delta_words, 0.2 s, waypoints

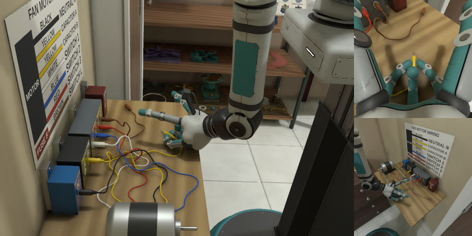R 15 543 772, -66 56 50, 72 67 20, 87, tips 0 -119 127, 112 -36 129, 10 11 145, 12 -17 93, -8 -4 142. Base. Camera 556, 4 53 85, 100 -7 0

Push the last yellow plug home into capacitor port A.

R right 0 tipaway 0 close 15t500500500i500500500m494497498r501500501l506505496 B501500500
